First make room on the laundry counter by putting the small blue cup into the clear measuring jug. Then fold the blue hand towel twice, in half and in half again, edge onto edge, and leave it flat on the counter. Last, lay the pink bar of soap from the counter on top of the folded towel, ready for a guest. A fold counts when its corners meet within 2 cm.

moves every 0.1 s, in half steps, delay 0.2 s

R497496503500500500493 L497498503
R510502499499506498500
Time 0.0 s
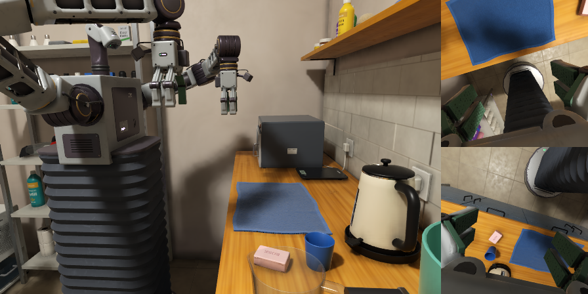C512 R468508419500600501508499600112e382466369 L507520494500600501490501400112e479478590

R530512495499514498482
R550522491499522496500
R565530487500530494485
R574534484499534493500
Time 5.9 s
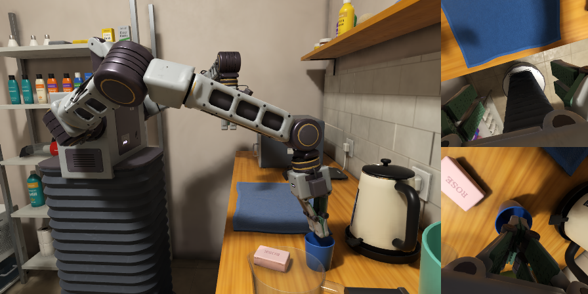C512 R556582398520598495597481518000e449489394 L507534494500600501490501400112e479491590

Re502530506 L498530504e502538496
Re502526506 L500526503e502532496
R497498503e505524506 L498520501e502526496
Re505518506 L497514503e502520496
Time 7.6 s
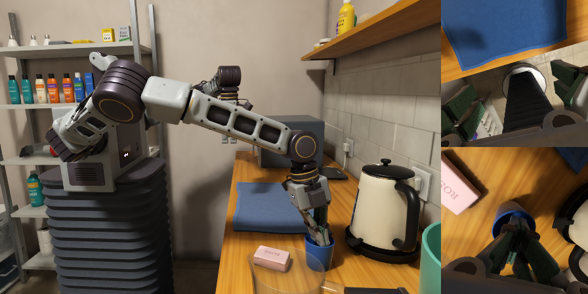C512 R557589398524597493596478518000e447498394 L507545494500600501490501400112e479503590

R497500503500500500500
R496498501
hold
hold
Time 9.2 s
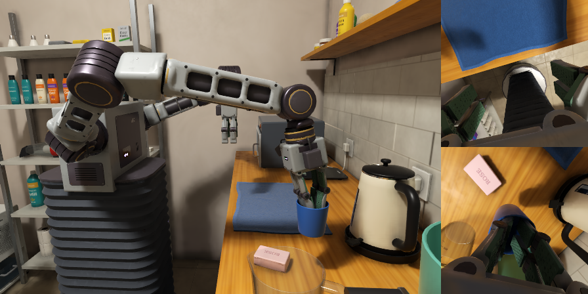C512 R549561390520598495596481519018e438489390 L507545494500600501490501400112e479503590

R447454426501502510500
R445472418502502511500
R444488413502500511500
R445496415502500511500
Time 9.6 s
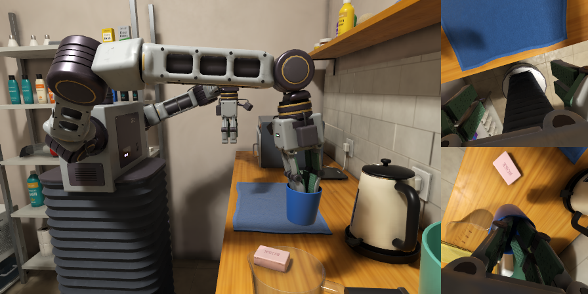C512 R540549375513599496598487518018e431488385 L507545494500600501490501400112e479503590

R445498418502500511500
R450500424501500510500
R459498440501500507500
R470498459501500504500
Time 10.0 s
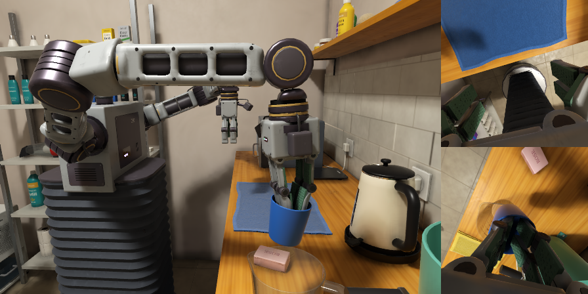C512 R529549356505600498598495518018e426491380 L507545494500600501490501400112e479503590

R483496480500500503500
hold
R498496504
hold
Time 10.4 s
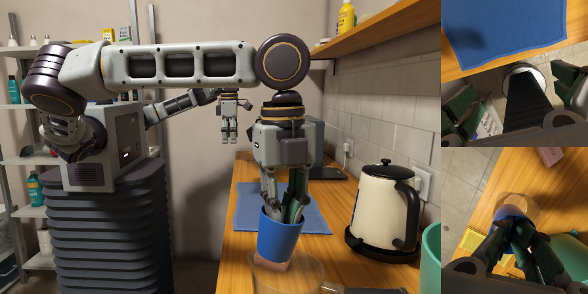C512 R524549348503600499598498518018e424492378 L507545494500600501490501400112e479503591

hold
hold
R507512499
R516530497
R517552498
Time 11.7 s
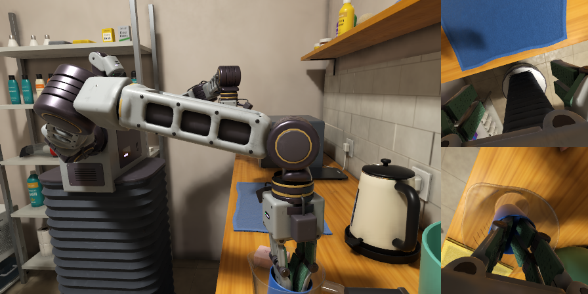C512 R527579347502600499598498518018e430502377 L507545494500600501490501400112e479503591

R496526501
R497510503
hold
hold
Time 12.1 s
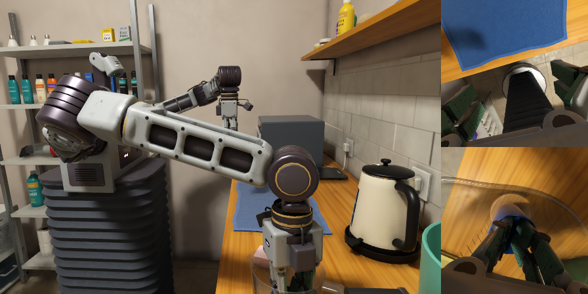C512 R528589347502600499598498518018e431506376 L507545494500600501490501400112e479503591

R497498503498500501490
R497498503498500501490
R497498503500500500490
R497496503500500500486
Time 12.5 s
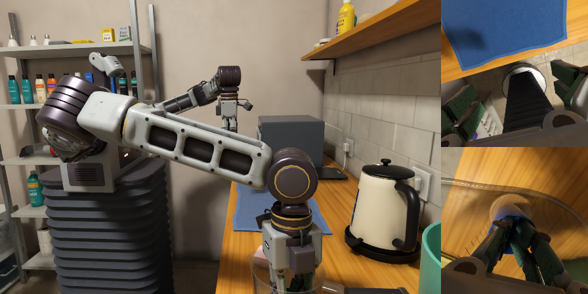C512 R527590347502600498598498518018e431506376 L507545494500600501490501400112e479503591

R497494503500500500500
hold
R497494503
hold
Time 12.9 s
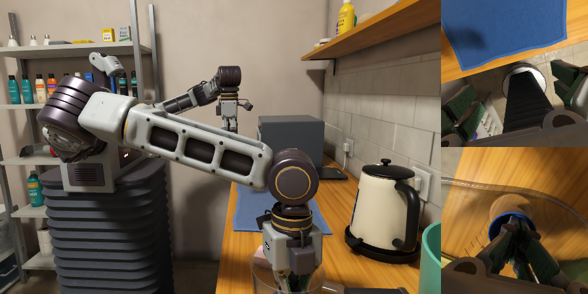C512 R527590347502600498598498518000e431506376 L507545494500600501490501400112e479503591

hold
R497472503 L502508517500486500494
R497448503 L505518533500474500488
R498422504 L507522544499466498500
R497404505 L506522547499464498492
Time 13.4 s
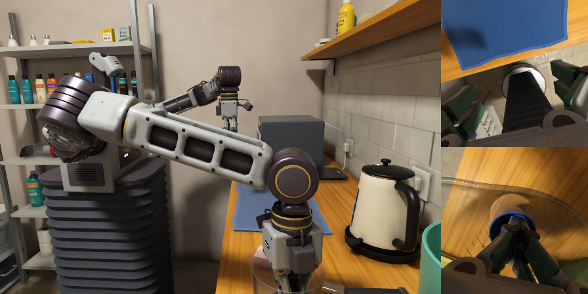C512 R527588347502600499598498518000e431506376 L507546495500600501494501400110e479503592

R495396504 L507522544500464500500
R494398505 L505524543500464500492
R493406522500502500500 L507524542500464500500
R491420545500504500510 L508524543500464500493
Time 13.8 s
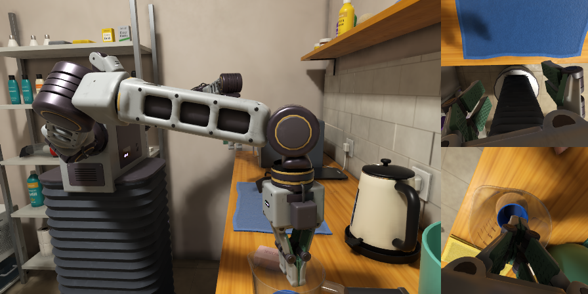C512 R527570347502600498598498518000e429499377 L509551505500600500520500402092e477506600

R484450574501506502508 L507524544500466500500e489506530
R480480599501508502509 L508524546500466500493e488504532
R478500609501508502500e479482500 L507522544500464500500
R479508610500508500505e486484502 L508524543500464500492
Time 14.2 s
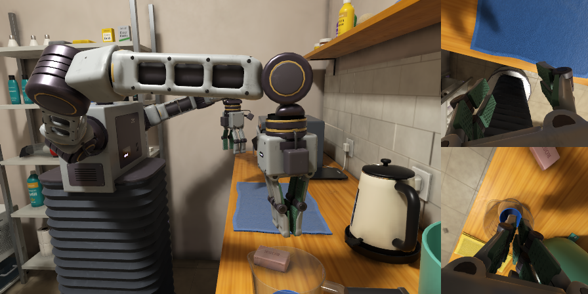C512 R526554356502600499599498515006e425492379 L511557513500600500546500411080e475507608

R481518606501508502500e494488505 L508524543500464500500
R481526601501508502504e501490507 L507524544500464500493
R483536594501508502500 L507524544500464500500
R483542591501506502503 L507524544500464500493
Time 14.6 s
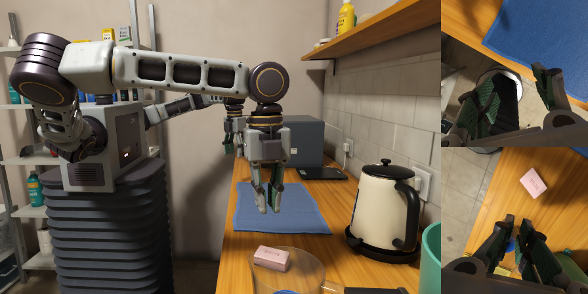C512 R521556380502600498600499509014e419487379 L513563523500600500569500427066e472509616

R482544589503506500500 L507524542500464500500
R483546588502506499503 L508524543500464500493
R484546585502506499500 L507526544500466500500
R482546587503506500504 L507528544500466500493
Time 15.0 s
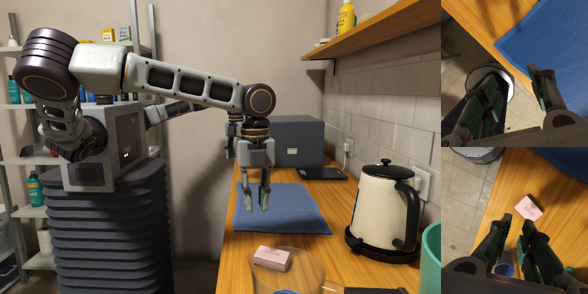C512 R518565400501600499600499504021e420485381 L515569532500600500586500449053e469512622

R483546588501506502500e533516508 L508532543500464500500
R483546588500508500503e538522507 L507540542500464500495
R484546585502508499500e539526506 L506558534500470500500
R484544585502506499503e541518515 L504570526502478499500
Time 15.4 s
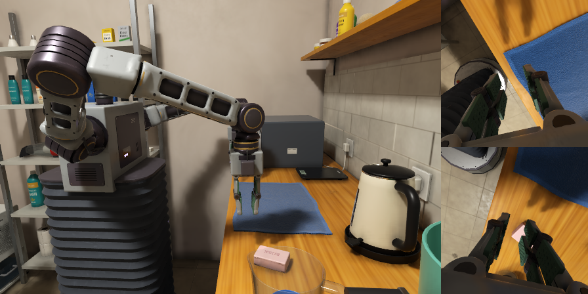C512 R515576418500600499600500499028e425485384 L517576541500600500596500474040e465515628

R484546585503506500500e545520519 L499566514
R484544582503506500500e547524521 L497548505499498498500
R485536568502506499500e541518523 L498524501499500498500
R489526552e534508524
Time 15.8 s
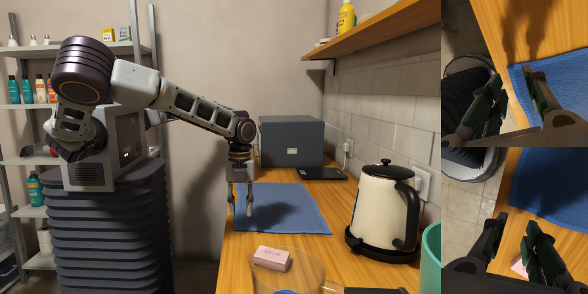C512 R511586437500600499600500493034e433489386 L519590547500600501600500490035e464520631

R492512528
R497502508500500500503
hold
hold
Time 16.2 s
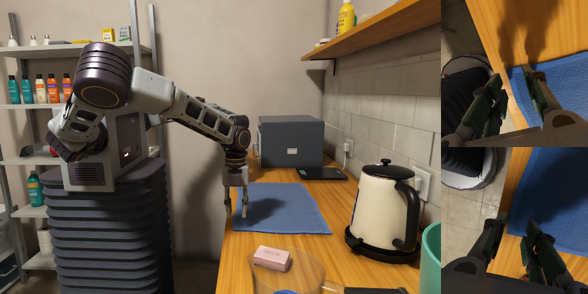C512 R509593449500600499600500491034e439490390 L519593547500600500600500490035e464521631

hold
hold
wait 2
R497498497 L496494498
hold
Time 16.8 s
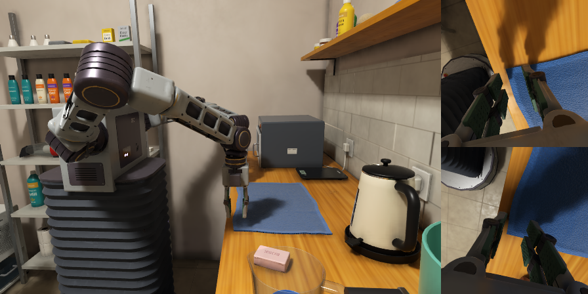C512 R509593449500600499600500491037e439490391 L519593547500600500600500490035e464521631

hold
hold
R502514496 L501514502
R505530490 L504532499
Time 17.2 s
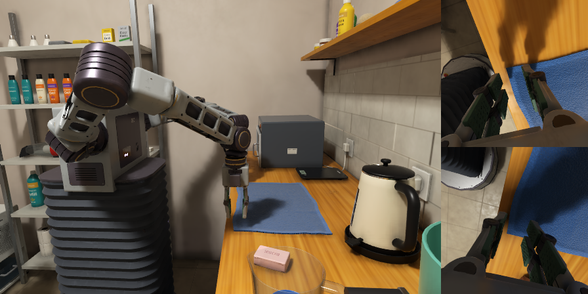C512 R509593448500600499600500491037e439490390 L518593547500600500600500490035e464521631

R505540490 L506540498
R503540492 L506540498
R502532496 L503532500
R497522500 L498522501e508506491
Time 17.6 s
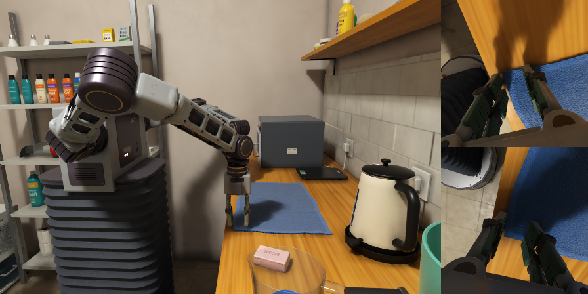C512 R511600447500600499600500491037e441493391 L520600546500600500600500490035e465523630

R497512500 L496518501e506502492
hold
R498512501501500502497
R497512500500500503496
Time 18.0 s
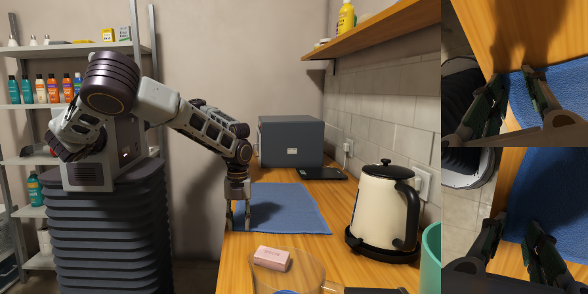C512 R511603447501600500600499491037e443494391 L520602546501600500600499490036e466524630

R497512500500500503500
hold
hold
R496510501500500503493 L496514501501500502490
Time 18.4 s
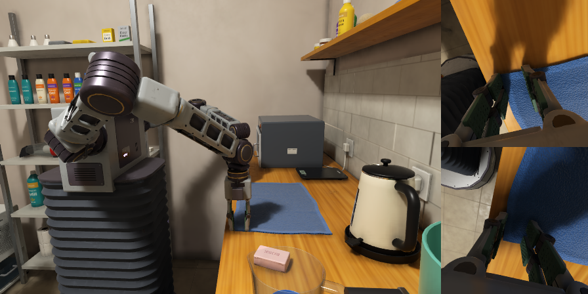C512 R511603447501600500600499491034e443494391 L520602546501600500600499490036e466524630

R496510501500500503490 L496510501501500502490
R494508500498500501490 L496508501501500502490
R493508498498500501490 L494506502501500502490
R493506498500500503490 L494506502501500502490
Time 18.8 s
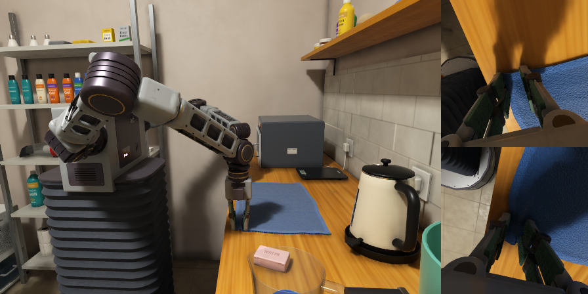C512 R511603447501600500600499491022e443495391 L521602546501600500600499491026e466524630

R493504498500500503492 L496504501501500502491
R494504500498502501495 L496504501501500502492
R496502498 L496502501500500500495
R496502498500500500500 L496500501
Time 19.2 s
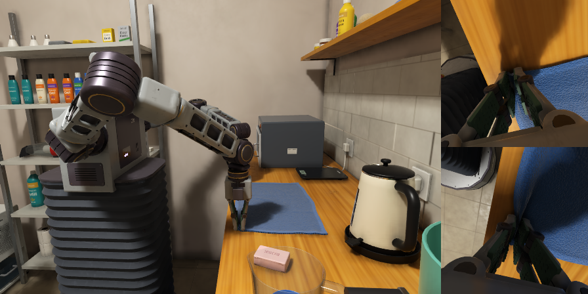C512 R511603447500600500600500491007e443494391 L520602546500600500600500491009e466524630

hold
R496500498
hold
R497502500
hold
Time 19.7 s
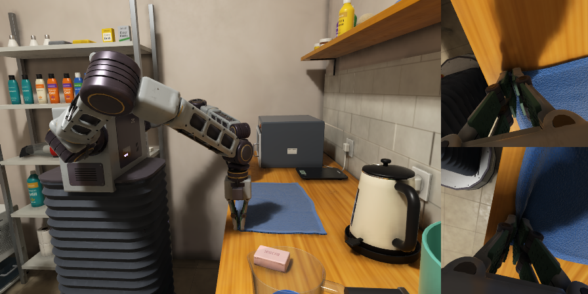C512 R511603447501600500600499491007e442494391 L520602546501600500600499491006e466524630

R497498500 L496496501
R499480498499500498500 L498480501500500497500
R500458500499500496500 L501458502500500494500
R500432500499500490500 L503432500501500492500
R500416500498500489500e468476488 L500414500499500490500
R500406500498500489500e466480485 L498404501500500487500
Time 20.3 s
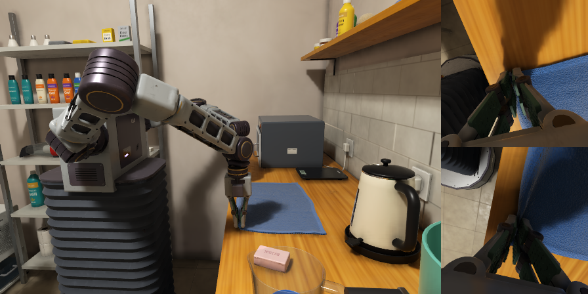C512 R511599447502600500600498490007e440492391 L521598546502600500600498491006e465523631

R497404500500500487500e465494475 L498402501498500486500
R493400501500500487500e462494474 L493400501498500486500
R487398500500500487500e459484483 L487396500500500487500
R480394501498500486500e456478488 L480394501500500487500
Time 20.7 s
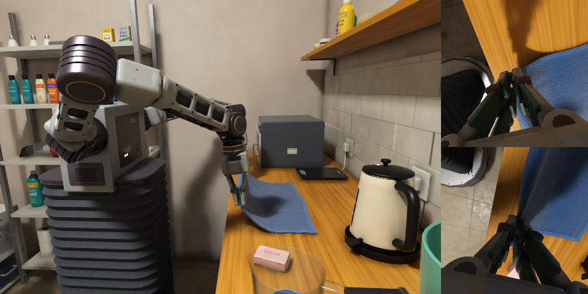C512 R512580447511599499599489491007e431488386 L521579547512599499599488491006e461516634

R476392502498500486500e454478489 L476392502500500487500
R476392502497500487500e457480492 L473392502500500487500
R476392502497500487500e459482495 L476392502498500486500
R477394501500500487500e463482497 L480394501498500486500
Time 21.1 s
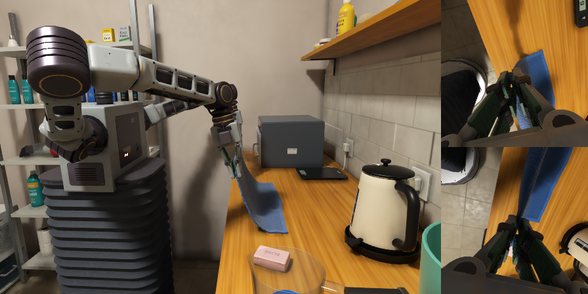C512 R508557447522598498597478491007e420484382 L517556547522598498597478491006e456509636

R483404502500500487500e472484501 L487404500500500487500
R511448498498500491500e499488508 L513448500501500492500
R543500495499500496500 L543500498500500494500
R561536495 L560536496
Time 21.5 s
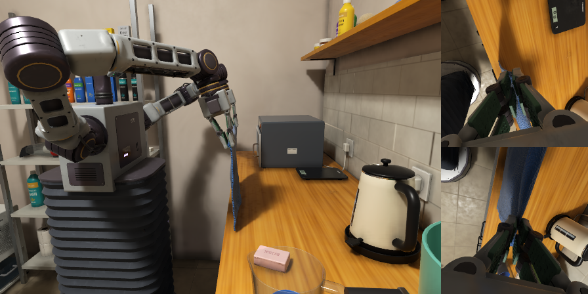C512 R504535447532595497594468491007e411480380 L513534547532595497594468491006e452503637

R564550495 L561552495
R561558495 L560558496e524514482
R559560495500500497500 L559560495e526514481
R559564492 L559562495e529518478
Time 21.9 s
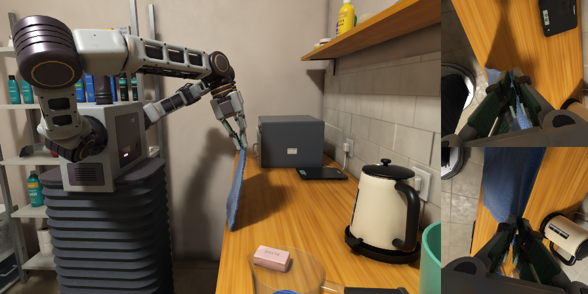C512 R516540446533594497594467491007e418479384 L525539546534594497594466491006e456504634

R562564492 L561564495
R564566492 L564566495
R563564493 L563566496
R556558494e554530523 L556558497
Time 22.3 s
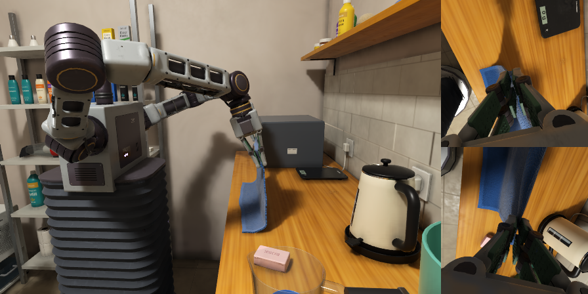C512 R529554445533594497594467491007e428482388 L538552545534594497594466491006e462508630

R546548495e548530519 L547548496
R537542494e541526520 L537542497
R530538495499500498500e537524518 L529536497500500500500
R502536499501500507500 L501534502501500507500
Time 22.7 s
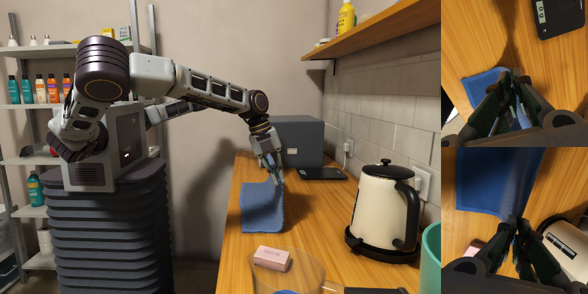C512 R542566444533594497594467491007e439487393 L551565544533594497594466491006e468512624

R473530502502500514500 L471530503500500513500
R454522502502500517500 L454524505502500517500
R453514504500500516500 L454512505500500516500
R470506502 L470504502501500510500
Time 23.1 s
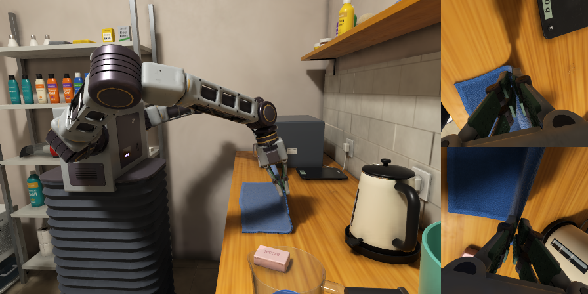C512 R544575444528596498596472491007e443491394 L552574543528596497595472491006e470515622

hold
hold
R498498501501500502500
hold
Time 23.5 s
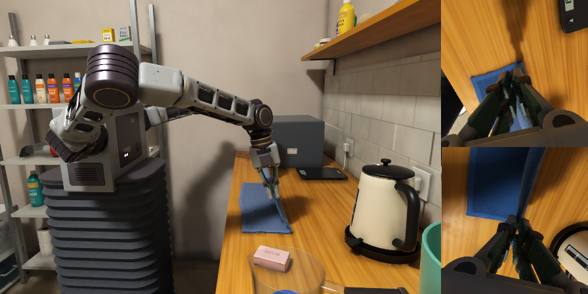C512 R537577444521598498597478491007e442491393 L546575544521598498597479491006e469516623

hold
hold
hold
hold
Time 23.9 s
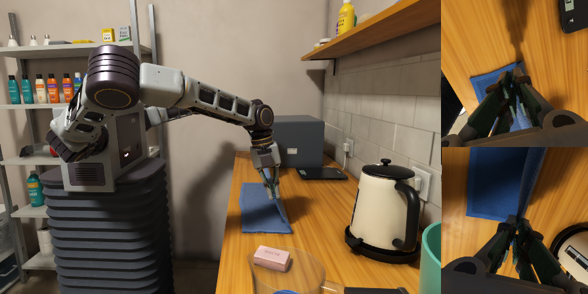C512 R537577444521598498597479491007e442491393 L547576544521598498597479491006e469516623

hold
hold
hold
R484508500500500506500 L486508502501500504500
R471520503499500511500 L471520503501500510500
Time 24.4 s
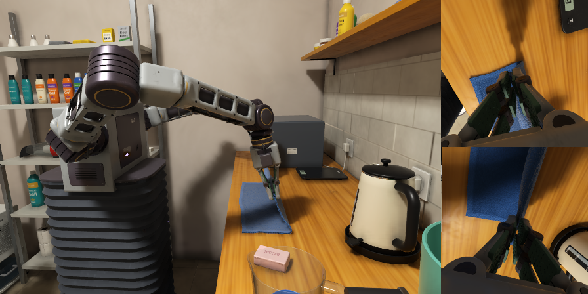C512 R537577444521598498597479491007e442491393 L547576544521598498597479491006e469516623

R463532506500500516500 L461532504502500514500
R460538505502500517500 L459538504502498517500
R461544504503500519500 L461544504503498519500e506514495
R469546503503500516500 L467546502502500517500e509512489
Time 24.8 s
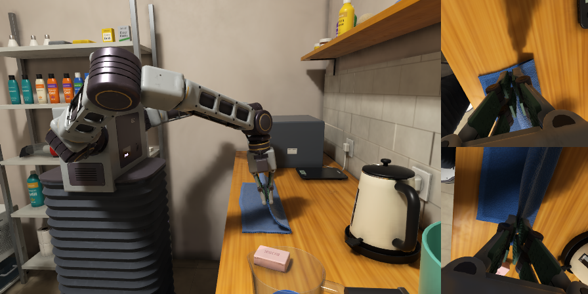C512 R532582445512599498599488491007e443492394 L541581545513599499599487491006e469518624

R474544504502500511500 L474544501500500513500
R477540501499500508500 L476542502501500510500
R480532501500500506500 L481532503
R486526502 L486524502
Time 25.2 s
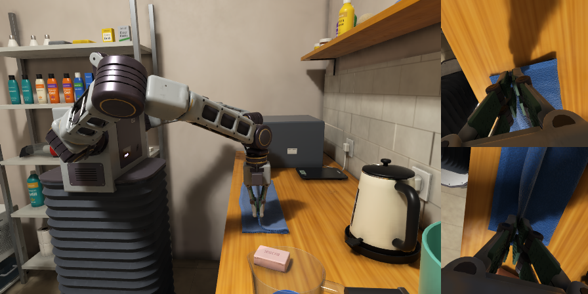C512 R525593446502600500600498491007e446496393 L534592545502600500600498491006e470520624

R492514499 L490512501
hold
R497496500
hold
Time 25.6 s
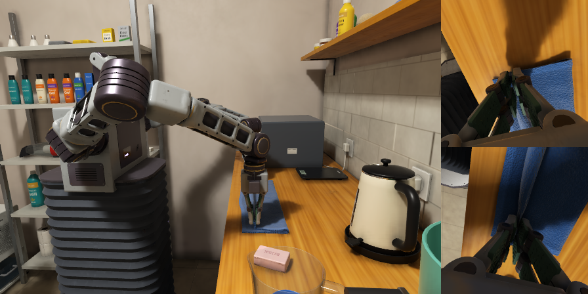C512 R523598446500600500600500491007e447497394 L532597545500600500600500491006e470523624

hold
R498498501500500500540 L498498501500500500540
R498498501500500500540 L498498501500500500540
R497496500500500500540 L497498500500500500540
hold
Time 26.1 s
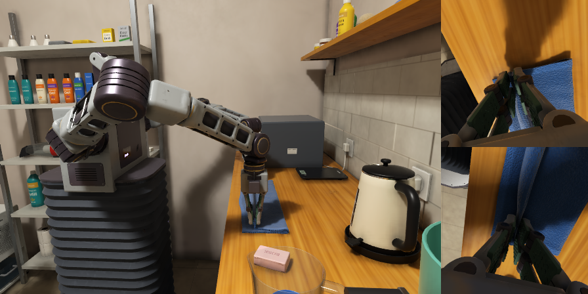C512 R523598446500600500600500491014e447497394 L532597545500600500600500491015e470523624

L497496500
hold
R498490501 L498488501
R498472501e499500498 L498470501
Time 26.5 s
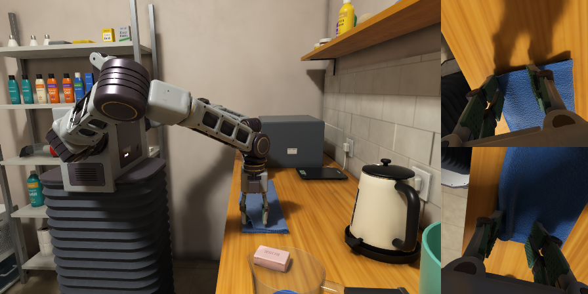C512 R523598446500600500600500491049e447497394 L532597545500600500600500491050e470523624

R498454501e495496497 L497454500
R497450500 L496450501
R497460500 L496460501
R498478501
